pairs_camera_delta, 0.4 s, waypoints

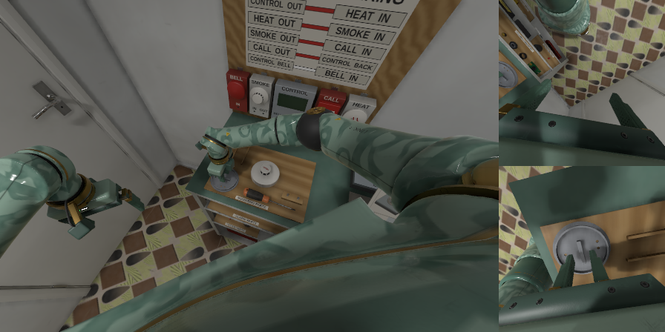R -99 37 725, 1 54 84, 32 -80 51, 29. L -341 125 469, 0 54 84, -92 32 -21, 110. Base. Camera 1512, 0 -54 -84

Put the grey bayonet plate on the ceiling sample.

R: position x=-1 y=+8 z=+14 rotation rx=+0.2 ry=-0.1 rz=+0.0 | L: position x=+0 y=+0 z=+0 | base forward=+0 left=+0 turn_left=+0.0
